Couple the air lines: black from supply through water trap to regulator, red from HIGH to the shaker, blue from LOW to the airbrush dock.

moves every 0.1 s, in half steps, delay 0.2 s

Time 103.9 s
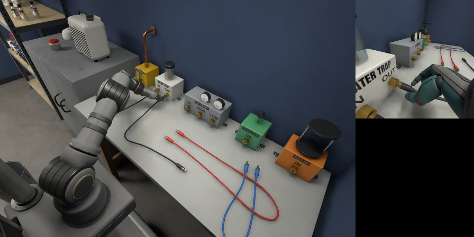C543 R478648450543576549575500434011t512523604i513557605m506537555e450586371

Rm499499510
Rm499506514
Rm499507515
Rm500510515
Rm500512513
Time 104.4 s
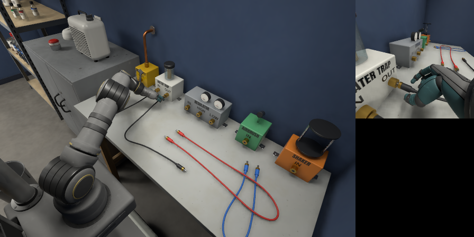C543 R478648450543576548575500434016t512519604i518560605m505535568e450586371

Rm500512512
Rm499510510
Rm499506508
Rm500505507
Rm500505507
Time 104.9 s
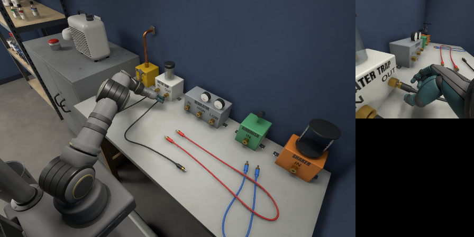C543 R478648450543576548575500434024t512519604i518560605m504552589e450586371

Rm500505506
Rm500505506
Rm500506506
Rm500502502
R501502497m500502502
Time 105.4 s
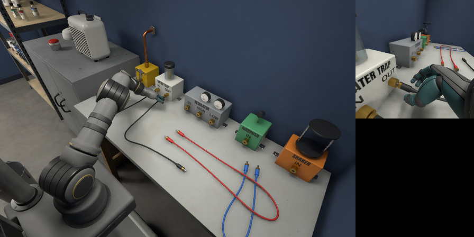C543 R478648450543576548575500434028t512519604i518560605m504559600e450586371

R501504497499500503500m500502502
hold
Rm500502501
hold
hold
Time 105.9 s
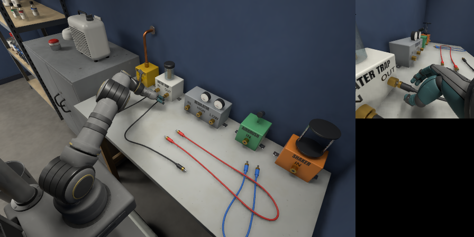C543 R478648450542577548575500434031t512519604i518560605m504564605e450586371

Rt501507501i501495501m499495501
Rt501508501i501494500m499493500
Rt500509500i500493499m500493499
Rt501511499i499491498m500492498
Rt501512498i499492498m500492498
Rt502512498i500493499m500493499
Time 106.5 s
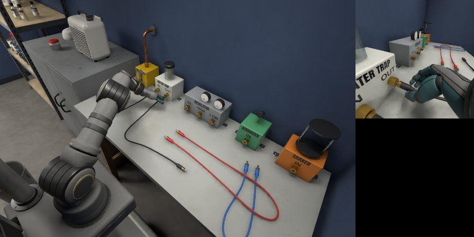C543 R478648450542577548575500434017t513526605i519554605m503559605e450586371

Rt502515496i500492498m500493499
Rt502515496m501493498
Rt501515495m501493498
Rt501515495m501493497
hold
Rt503515495
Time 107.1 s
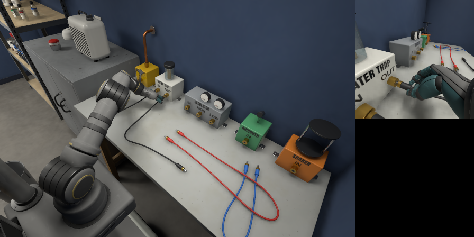C543 R478648450542577548575500434006t512532605i519551605m504550604e450586371

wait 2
R506496504
R508494507
R510492511
R513494513
R514496515
R517498516
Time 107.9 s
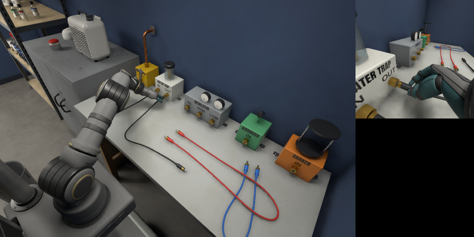C543 R478647450542577548575501434005t510532605i519551605m504549603e450586371

R519500515
R521500516i499494498
R520502517t508514495i499495498
R520502517t507514496i499494498
R520502517m501495498
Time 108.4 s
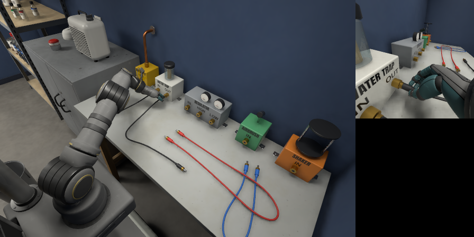C543 R479647452542577548575500434005t507532604i519550605m504550603e450588372

hold
hold
hold
R513502507
R508502503m501496499
R504500498
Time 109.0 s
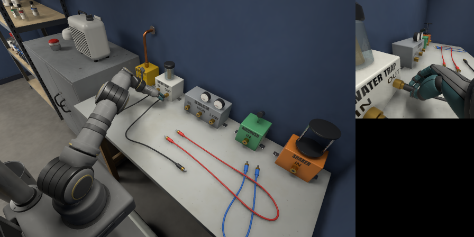C543 R480647452542578548575501434005t504533604i518550604m504552604e449589373

R500500496t509511497
R500500496
hold
hold
R504500498
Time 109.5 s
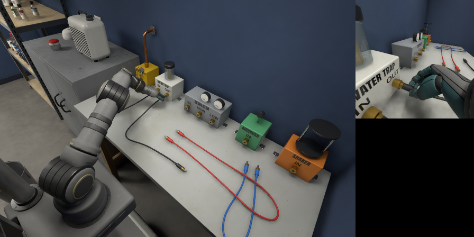C543 R479647452542577548575501434005t506533604i519550605m505552605e450587372

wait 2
Rt502492501i500505500m500505499
Rt503493500i499505500
Rt504494500i498505500m501505499
Rt502493500i499505500m501506500
Rt500491500i500505500m500505501
Rt499491500i501507501m499504502
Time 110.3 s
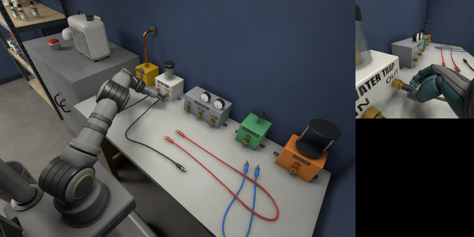C543 R479647452542577548575500434015t509527604i518554604m505556604e450587372

Rt500494500
Rt500498500i500503501m499500501
hold
hold
R495468494m499500500
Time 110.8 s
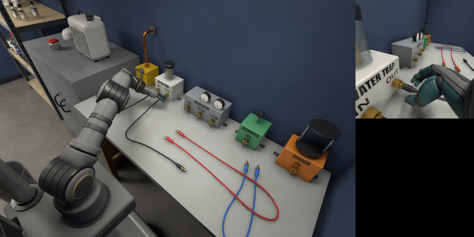C543 R479647452542577548575500434030t510518605i518561606m504561605e450587372

R490438485
R482414464500506500500
R482412442500514500500
R493434423500528500500
R507462411500540500500
R518484411500548500500
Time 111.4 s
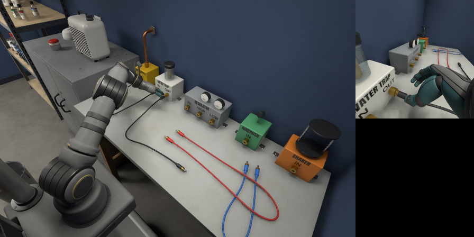C543 R477636447543577547573501432030t510518605i518561606m503561605e450579368

R522494411498552501500
R525498411498554501500
R526500413498554501500
R525500416498554501500
R525500416498552501500
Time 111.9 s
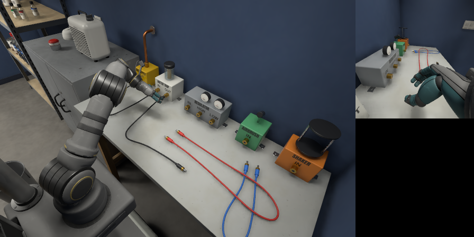C543 R480631429555577532549501413030t510518605i518561606m503561605e451573363

R525500416500552500500
R527500415500552500500e512486480
R526500413500552500500
R526498413498552501500
R526498413498552501500
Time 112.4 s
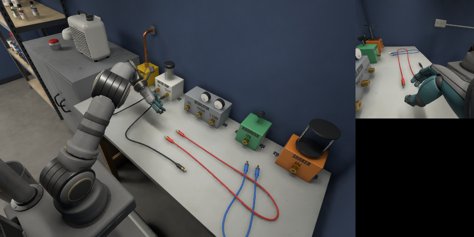C543 R485631412563577510515501401030t510518605i518561606m503561605e455571359

R527498411498552501500
R529500410501552502500
R529500410501552502500
R530500409501554502500
R529506407498552501500
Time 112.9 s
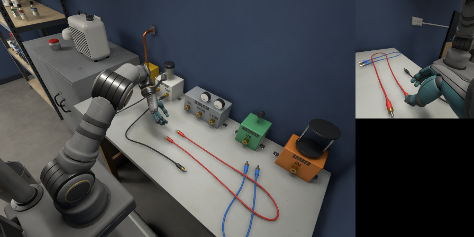C543 R490631393562577487479500402030t510518605i518561606m503561605e458568353

R530528404498550501500
R530554400498544501500
R531582402500538500500
R529592410500530500500
R520572436500520500500
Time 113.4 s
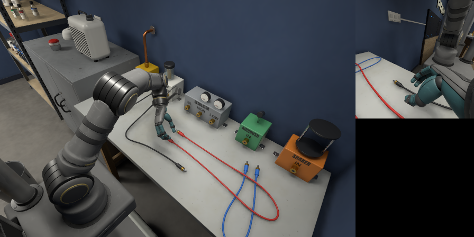C543 R496635374553578466446500416030t510518605i518561606m503561605e463566346

R509542464
hold
hold
hold
hold
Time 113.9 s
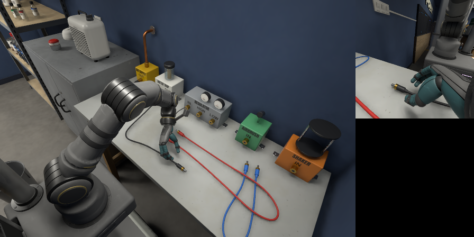C543 R499647361548577459435500424030t510518605i518561606m503561605e468568344

R510510484t503502500i495497500m501477477
R518522469m502476457
R521530462497500499500
R517530467t502511498i500492498
R513528478t501501500i500499500
R509524487
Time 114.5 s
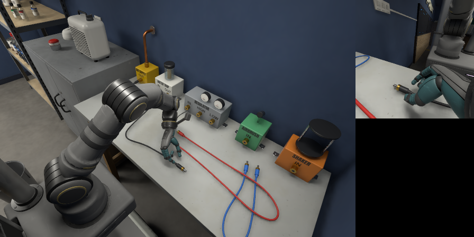C543 R501650358548577459435500424015t512520605i513559606m505537568e469568343

R507522492
R506520495i499502500
R504514496
hold
Rt499499500
